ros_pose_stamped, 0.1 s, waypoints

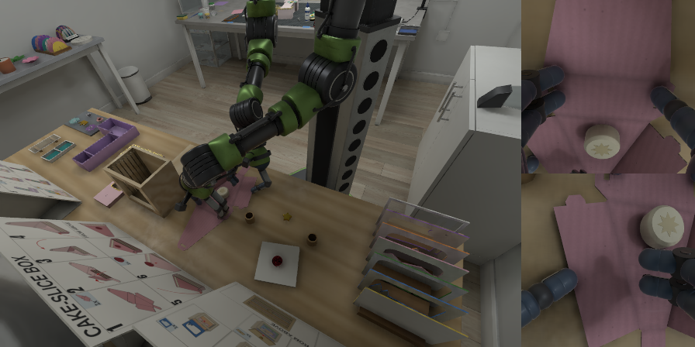R 391 169 15, 56 14 -82, 61 -74 29, 46, tips 0 -32 129, 12 31 131, -12 31 130. L 509 184 18, -6 -2 -100, 54 -84 -1, 73, tips 0 45 145, 12 -44 146, -12 -45 147. Base. Camera 496 638 593, -23 -63 -74, -89 45 -10
right_pose: {position: {x: 0.3911, y: 0.1691, z: 0.0149}, orientation: {x: 0.882, y: 0.360, z: 0.300, w: 0.044}}
right_gripper: {position: 0.0462}
right_thumb: {thumb_x: 0.0000, thumb_y: -0.0323, thumb_z: 0.1292}
right_index: {index_x: 0.0115, index_y: 0.0308, index_z: 0.1307}
right_middle: {middle_x: -0.0115, middle_y: 0.0312, middle_z: 0.1304}
left_pose: {position: {x: 0.5086, y: 0.1835, z: 0.0180}, orientation: {x: 0.958, y: 0.284, z: -0.030, w: 0.004}}
left_gripper: {position: 0.0729}
left_thumb: {thumb_x: 0.0000, thumb_y: 0.0455, thumb_z: 0.1454}
left_index: {index_x: 0.0115, index_y: -0.0445, index_z: 0.1462}
left_middle: {middle_x: -0.0115, middle_y: -0.0445, middle_z: 0.1467}
base: {forward: 0.0000, left: 0.0000, turn_left: 0.000}

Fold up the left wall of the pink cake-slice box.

right_pose: {position: {x: 0.3997, y: 0.1627, z: 0.0349}, orientation: {x: 0.883, y: 0.359, z: 0.301, w: 0.041}}
right_gripper: {position: 0.0457}
right_thumb: {thumb_x: 0.0000, thumb_y: -0.0314, thumb_z: 0.1294}
right_index: {index_x: 0.0115, index_y: 0.0308, index_z: 0.1310}
right_middle: {middle_x: -0.0115, middle_y: 0.0313, middle_z: 0.1303}
left_pose: {position: {x: 0.5072, y: 0.1835, z: 0.0058}, orientation: {x: 0.959, y: 0.281, z: -0.035, w: 0.009}}
left_gripper: {position: 0.0740}
left_thumb: {thumb_x: 0.0000, thumb_y: 0.0475, thumb_z: 0.1459}
left_index: {index_x: 0.0115, index_y: -0.0397, index_z: 0.1481}
left_middle: {middle_x: -0.0115, middle_y: -0.0443, middle_z: 0.1467}
base: {forward: -0.0001, left: -0.0002, turn_left: 0.000}
